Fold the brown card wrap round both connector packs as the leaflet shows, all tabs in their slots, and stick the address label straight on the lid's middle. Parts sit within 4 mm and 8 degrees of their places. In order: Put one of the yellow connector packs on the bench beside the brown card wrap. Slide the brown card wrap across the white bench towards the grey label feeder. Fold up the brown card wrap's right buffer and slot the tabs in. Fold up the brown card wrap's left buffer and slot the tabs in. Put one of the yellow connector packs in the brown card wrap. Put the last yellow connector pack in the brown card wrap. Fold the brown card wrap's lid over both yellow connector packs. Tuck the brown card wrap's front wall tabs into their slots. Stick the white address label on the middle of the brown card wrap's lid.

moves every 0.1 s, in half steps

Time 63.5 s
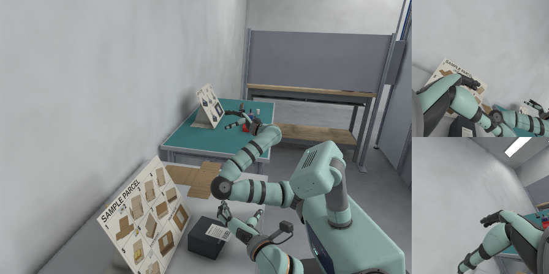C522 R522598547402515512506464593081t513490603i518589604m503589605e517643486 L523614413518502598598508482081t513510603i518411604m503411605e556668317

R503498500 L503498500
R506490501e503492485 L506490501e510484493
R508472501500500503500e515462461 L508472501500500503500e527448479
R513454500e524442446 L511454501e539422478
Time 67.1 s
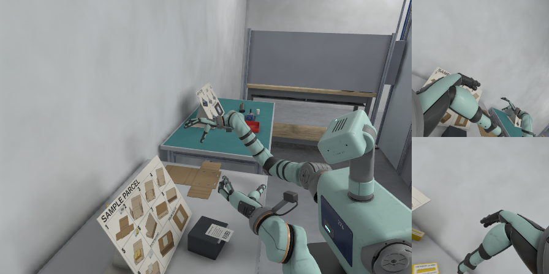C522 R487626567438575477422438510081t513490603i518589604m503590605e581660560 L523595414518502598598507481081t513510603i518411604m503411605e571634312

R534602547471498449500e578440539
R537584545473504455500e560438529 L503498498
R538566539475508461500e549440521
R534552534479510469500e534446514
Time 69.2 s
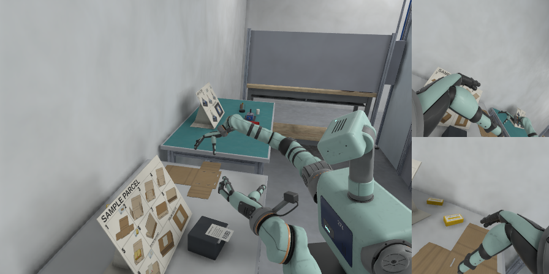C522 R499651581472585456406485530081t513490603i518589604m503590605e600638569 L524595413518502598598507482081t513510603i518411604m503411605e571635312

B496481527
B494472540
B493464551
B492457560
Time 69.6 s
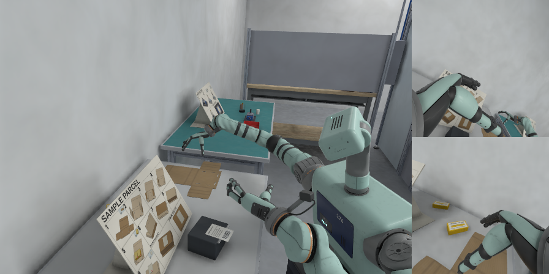C522 R485651577477585453403485519081t513490603i518589604m503590605e586638576 L528595412507501600599508493081t513510603i518411604m503411605e587635318

B491452567
R500498500 B491450572
B491449573
B491450570
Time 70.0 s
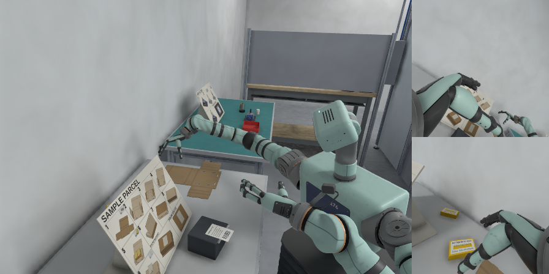C522 R459651565488585449401485498081t513490603i518589604m503590605e557638585 L536595414485502599599508515081t513510603i518411604m503411605e614635333

B492454565
B493459558
B494466548
B495475536
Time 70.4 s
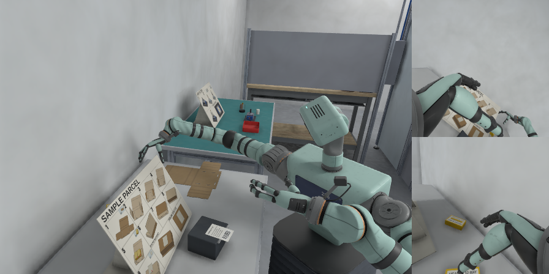C522 R437651550498585448403485479081t513490603i518589604m503590605e532638588 L542595416467502594594507533081t513510603i518411604m503411605e633635350

B496485522
hold
hold
hold
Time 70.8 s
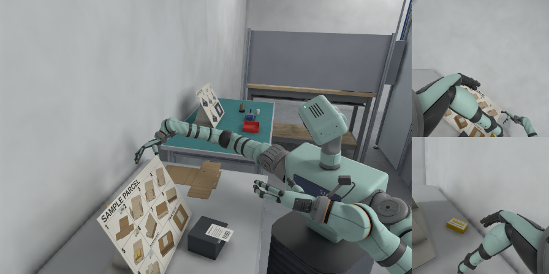C522 R436651547499585448404485477081t513490603i518589604m503590605e527638588 L543595416464502593593507536081t513510603i518411604m503411605e637635354

hold
hold
hold
hold
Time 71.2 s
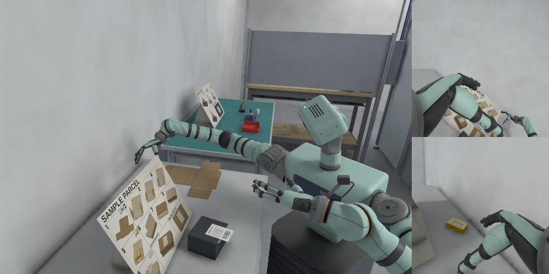C522 R435651547499585448404485477081t513490603i518589604m503590605e527638588 L543595416464502593593507535081t513510603i518411604m503411605e637635354

hold
hold
hold
R488510491t500503501i500497501m500497500
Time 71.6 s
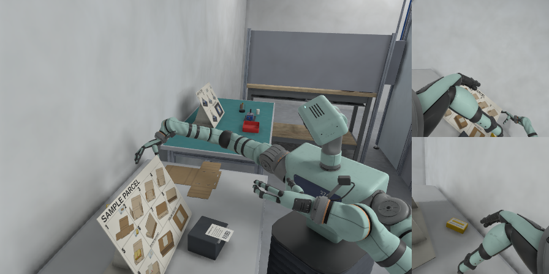C522 R435651547499585448404485477081t513490603i518589604m503589605e527638588 L543595416464502593593507536081t513510603i518411604m503411605e637635354

R471524479t500504501m500498500
R456538468t500517504i500489503m500494501
R445548461t500503501i500498501m500499500
R440550461501502502500t500512502i500492502m500495500
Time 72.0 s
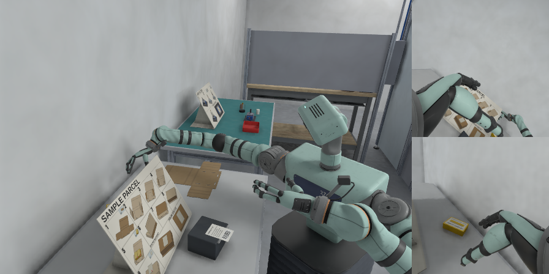C522 R426660541500585448404486477071t513500606i518582606m503585606e519639581 L543595416464502593593507536081t513510603i518411604m503411605e637635354

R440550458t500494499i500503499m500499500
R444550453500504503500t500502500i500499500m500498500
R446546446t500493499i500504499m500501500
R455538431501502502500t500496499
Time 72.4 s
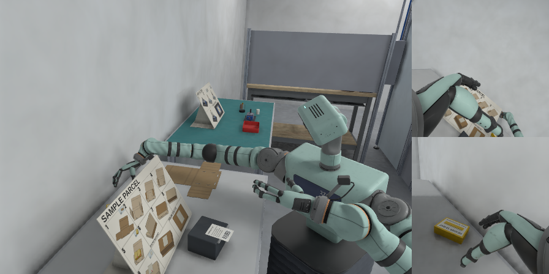C522 R413671530499585447404485478072t513498606i518582606m503584606e508646566 L543595416464502593593507536081t513510603i518411604m503411605e637634354

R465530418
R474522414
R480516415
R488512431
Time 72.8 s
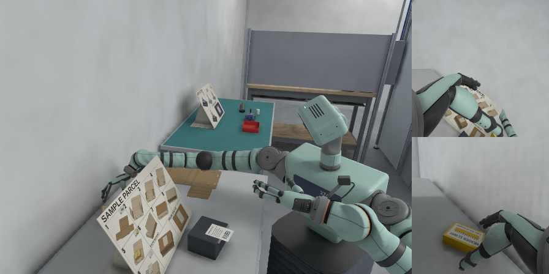C522 R406678510499585448404485478078t513494605i518584606m503584605e501650552 L543595416464502593593507536081t513510603i518411604m503411605e637634354

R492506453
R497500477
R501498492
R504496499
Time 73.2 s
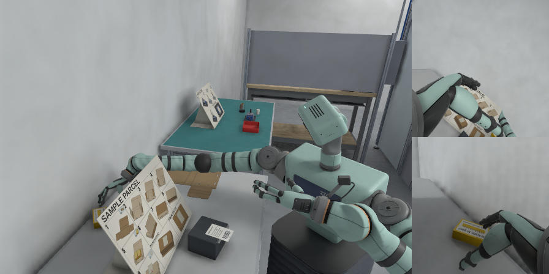C522 R404679505499585448404485478078t513494605i518584606m503584605e499650547 L543595416464502593593507535081t513510603i518411604m503411605e637634354

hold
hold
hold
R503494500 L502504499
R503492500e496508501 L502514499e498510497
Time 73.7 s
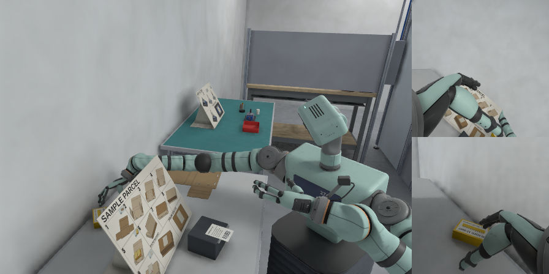C522 R404679506498585448404485478078t513494605i518584606m503584605e499650548 L543596416464502593593507536081t513510603i518411604m503411605e637635354

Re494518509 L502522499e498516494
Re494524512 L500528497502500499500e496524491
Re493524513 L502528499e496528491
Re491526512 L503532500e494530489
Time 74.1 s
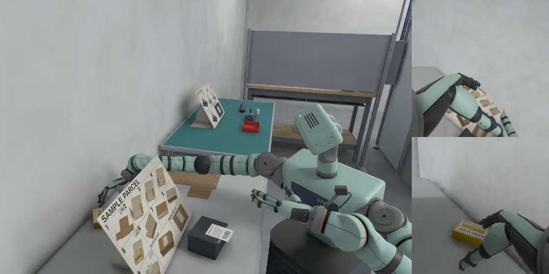C522 R404679506498586448403485479078t513494605i518584606m503584605e498655551 L542603415464501593593506536081t513510603i518411604m503411605e637639352

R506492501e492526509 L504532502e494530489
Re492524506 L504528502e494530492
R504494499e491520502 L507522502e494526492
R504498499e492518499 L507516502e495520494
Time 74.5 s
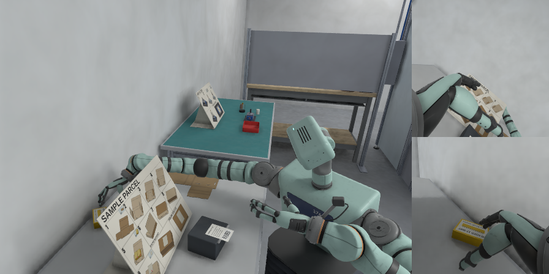C522 R405679506498586448403485479078t513494605i518584606m503584605e497660554 L543610416464501593593507536081t513510603i518411604m503411605e637645350

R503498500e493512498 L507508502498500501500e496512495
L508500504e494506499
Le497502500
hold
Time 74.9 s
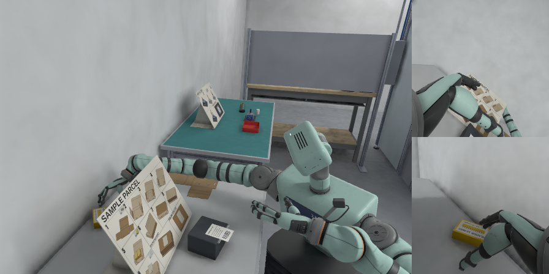C522 R404679506498585448404485478078t513494605i518584606m503584605e497661554 L543611416464502593593507536081t513510603i518411604m503411605e637645350

R504498499
hold
R500498497t500499500i500502500m500502500
R490498490497502500500
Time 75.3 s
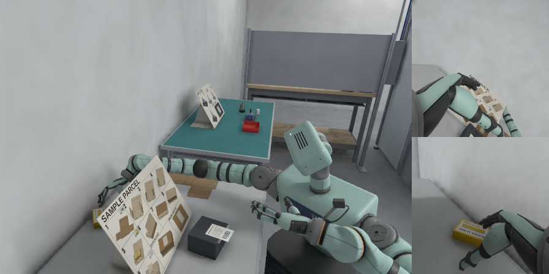C522 R404679505498585448404485478078t513494605i518585606m503585606e497661554 L543611416464502593593507536081t513510603i518411604m503411605e637645350

R479498479493504498500t500499500
R466502466490508497500
R460508460488510497500 L502498499
R471528469492506499500
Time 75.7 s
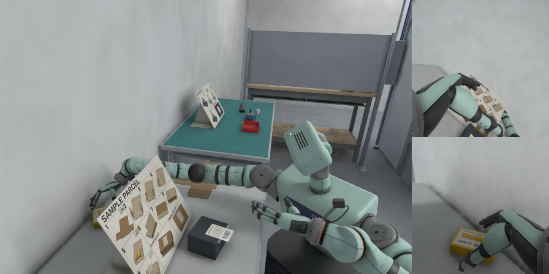C522 R397680499498581442402486484080t513493604i518584606m503586605e492661542 L543611416464502593593507536081t513510603i518411604m503411605e637645350

R487546483496504501500
R496540495
R502524499
hold
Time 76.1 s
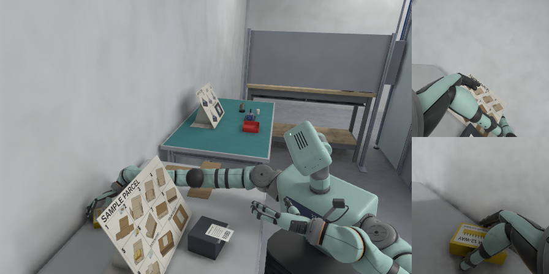C522 R394688496497580440402486486080t513493604i518584606m503586605e491664537 L543611416464502593593507536081t513510603i518411604m503411605e637645350

R504500499
hold
Rt500505501i500498500m500496500
Rt500505501i500498500
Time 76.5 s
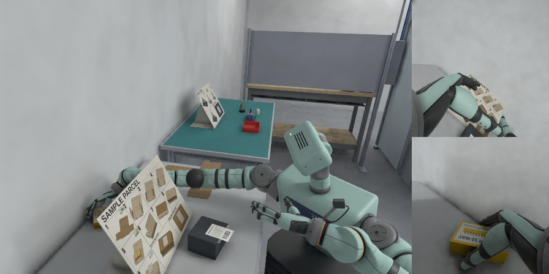C522 R394689496497580440402486486077t513494605i518582606m503585605e491665537 L543611416464502593593507536081t513510603i518411604m503411605e637645350

Rt500505500i500499499m500496500
Rt500504500i500502499m500496500
Rm500495500
Rt499504500i500504499
Ri500508498m500495500
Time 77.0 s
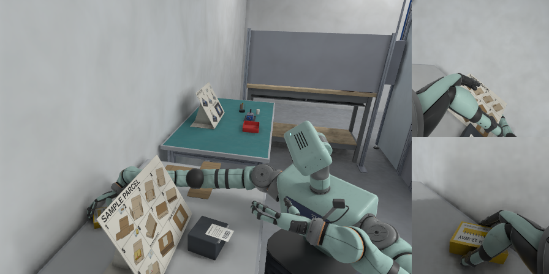C522 R394689496497580440402486486068t513499605i518580607m504579605e491665537 L543611416464502593593507536081t513510603i518411604m503411605e637645350

Rt499504500m500495500
Rm500495500
R506498501500500500500t500503500m500495500
Rt500503500m500495500
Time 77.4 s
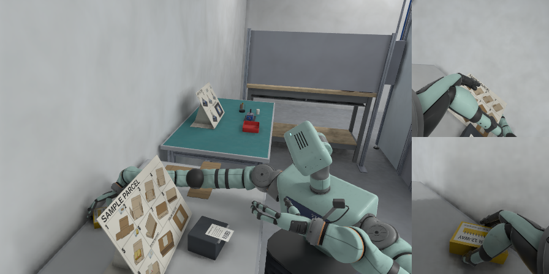C522 R394689496497580440402486486065t513502605i518587605m504573606e491665537 L543611416464502593593507536081t513510603i518411604m503411605e637645350

Rt499503500m500500499
R503496500t499504500i500496501m500498499
Rt500516500i500489503m500495499
Rt501526497i500483503m500491499
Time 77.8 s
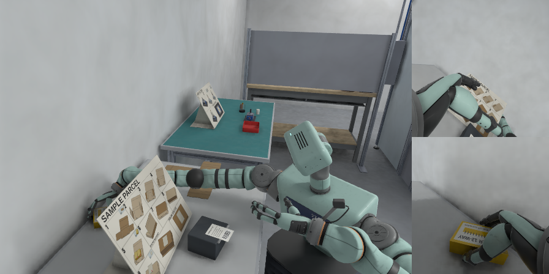C522 R394689496497580440402486486061t513505605i518583606m504573605e491664537 L543611416464502593593507536081t513510603i518411604m503411605e637645350

R504496499t501526497i500484502m500490499
Rt500524496i499487501m500485498
R507490500t500524496i499489500m501484498
R513478500t500525495
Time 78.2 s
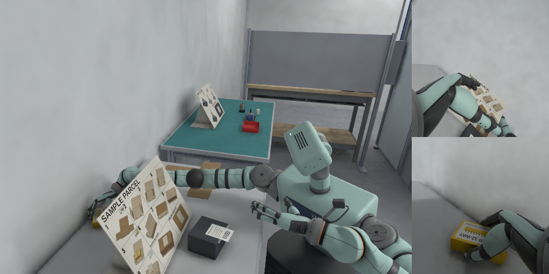C522 R395689496497580440402486486053t514508605i517574608m503573605e491665538 L543611416464502593593507536081t513510603i518411604m503411605e637645350

R523464517500498500500i500491500
R538452544500496500500i500493500
R548454566500494500500
R549464581500492500500
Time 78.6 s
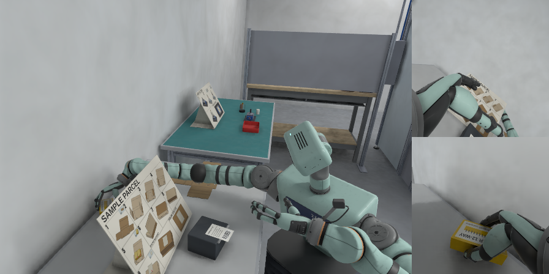C522 R401681505498580441402486484052t514509605i517573607m504573605e495663551 L543611416464502593593507535081t513510603i518411604m503411605e637645350

R547474588499490498500
R547478588499490498500
R548478589500490500500
R551478587500490500500
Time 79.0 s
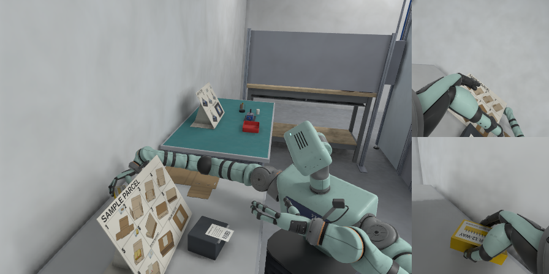C522 R411677524502580440404486477052t514509605i517573607m504573605e503661565 L543611416464502593593507536081t513510603i518411604m503411605e637646350

R561480577499488498500
R576482563500486497500
R587482544502484499500t498525495m500484497
R596484520500482500500
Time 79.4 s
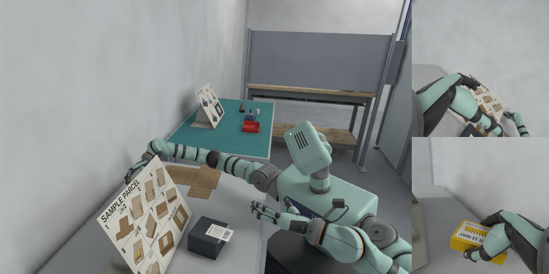C522 R426673538508580441406486469052t514509605i517573607m504573605e514660578 L543611416464502593593507535081t513510603i518411604m503411605e637646350

R600484506499480498500
R602484502499480498500
R588486500499482498500
R566490500500486497500
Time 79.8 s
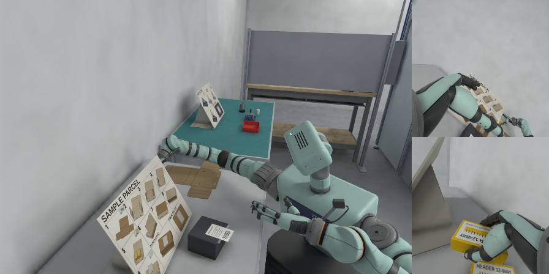C522 R444671539514580442410486458052t513509605i517573607m503573605e527665587 L543611416464502593593507535081t513510603i518411604m503411605e637646350

R541492501500490497500
R520494500
hold
hold
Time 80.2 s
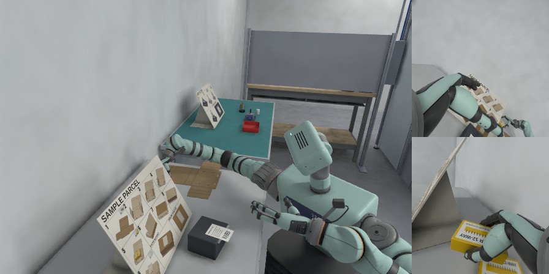C522 R452671539519580443413487453052t513509605i517573607m503573605e530666588 L543611416464502593593507536081t513510603i518411604m503411605e637646350

hold
R503496500 L506496501
Re500494500 L506492501
Re501488502 L504486502e500492503
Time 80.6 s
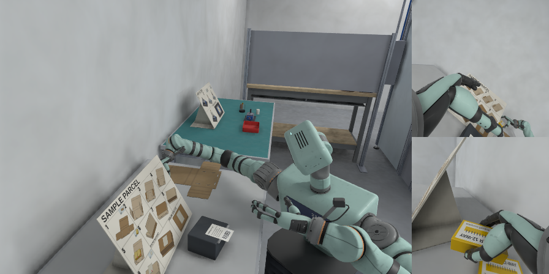C522 R451671539519580443413487453052t513509605i517573607m503573605e530665588 L543610416464502593593507536081t513510603i518411604m503411605e637645350

R503498500e503488500 L504480502e501486504
Re503488500 L506478501e501482504
Re503486500 L506474501498500501500e502480506
Re502486499 L503470500e500478507
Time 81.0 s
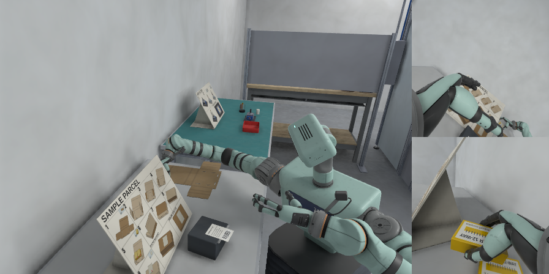C522 R451671539519580443413487453052t513509605i517573607m503573605e531662589 L544604416464502593593508535081t513510603i518411604m503411605e638641351

Re504482499 L503466500e502472509
Re504482499 L504466499e503472510
R503498500e505480496 L504462499e503468510
Re505478496 L503460500e503466510
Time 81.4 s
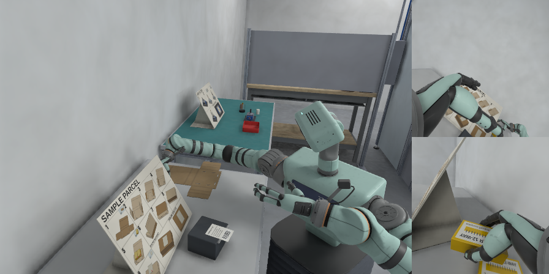C522 R451671539519580443413487453052t513509605i517573607m503573605e532658589 L544598416464502593593508535081t513510603i518411604m503411605e639633353

Re504478495 L503458500e501464512
Re505480494 L502456499e501464512
Re504480492 L502456499e501462512
Rt501525495e504480492 L503456500e501464512
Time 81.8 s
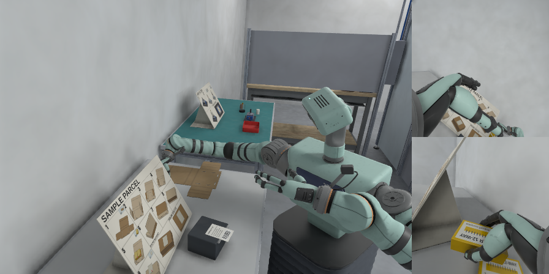C522 R451671539519580443413487453052t513509605i517573607m503573605e533653587 L544587417464502593593508535081t513510603i518411604m503411605e640625355

R503496500e504480492 L504456499e503464510
Re503480490 L503456498e500466510
Re503480490 L502458499e500466510
Re503480488 L502460499e500466510
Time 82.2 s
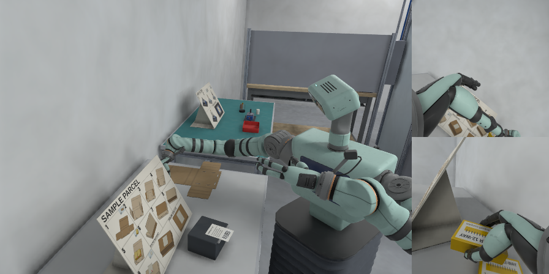C522 R452671539519580443413487453052t513509605i517573607m503573605e534649585 L544579417464502593593508535081t513510603i518411604m503411605e640617357

Re503480488 L503462498e502468509
R503494500e503480488 L503464498e502470509
Re501482489 L503468500e500474507
Re503484490 L502472499e499476506
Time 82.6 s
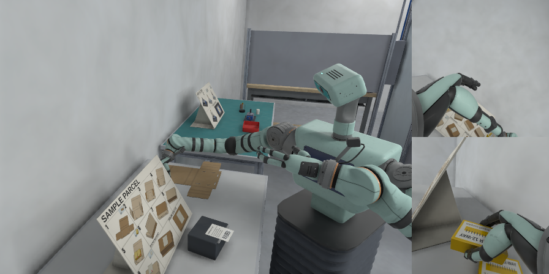C522 R452671539519580443413487453052t513509605i517573607m503573605e535644583 L544571416464502593593508535081t513510603i518411604m503411605e640610359

Re501488492 L502476499e499480506
Re501490494 L503478498e498484504
R503494500e501492494 L503484498e500490503
Re500494497 L504488499503500500500e501494504
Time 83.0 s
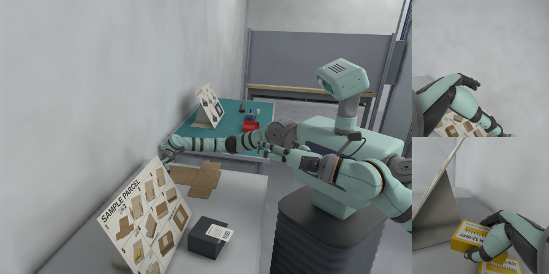C522 R452671539519580443413487453052t513509605i517573607m503573605e535642582 L543568416464502593593508535081t513510603i518411604m503411605e641606360

L503490500
L503496500500500500500
hold
hold
R506494498 L504494499
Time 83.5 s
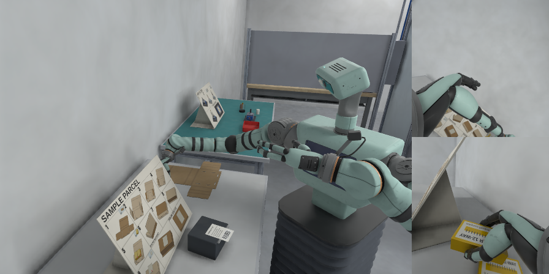C522 R451671539519580443413487453052t513509605i517573607m503573605e535642581 L543568416464502593593507535081t513510603i518411604m503411605e640606360

R522496493501494502500
R542500486501488502500
R565504476502482503500
R584508468502476503500
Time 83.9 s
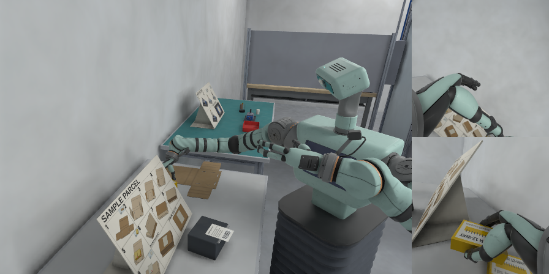C522 R460672536522581446417487446052t513509605i517573607m503573605e540644584 L543567416464502593593507535081t513510603i518411604m503411605e640606360

R590512466504472502500
R587518469503472500500
R567542476500478500500
R543562484500486500500
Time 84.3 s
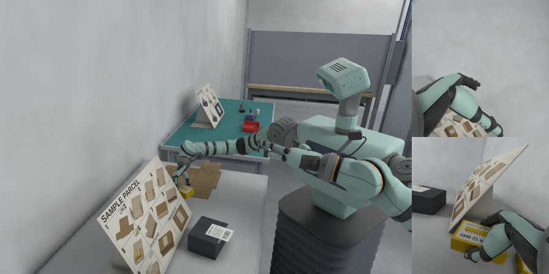C522 R477678530530583453429487431052t513509605i517573607m503573605e549648587 L543567416464502593593508535081t513510603i518411604m503411605e640606360

R521554491
R508534497
R503520500
R504510499t500519497i500495500m500488498
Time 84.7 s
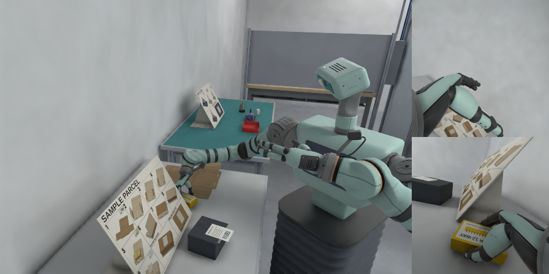C522 R480688529531583454430487429052t513509605i517573607m503573605e551652585 L543567416464502593593507535081t513510603i518411604m503411605e640605360

R504504499t500506500i500498500m500496500
Rt500499500i500501500m500501500
Rt500499500i500502500m500501500
Rt500499500i500502501m500502500
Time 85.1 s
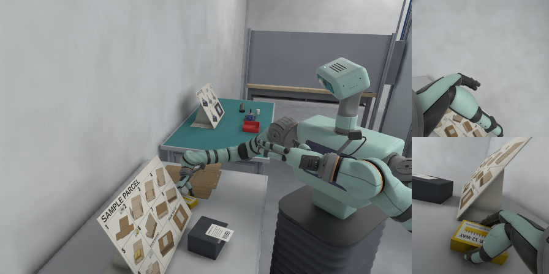C522 R480689529531583454430487429057t513506605i517575607m503575605e551652584 L543567416464502593593508535081t513510603i518411604m503411605e640605360

Rt500499500i500502501m500502500
Rt500494500i500506499m500506500
Rt500488499i500509498m500508500
Ri501512497m500506500
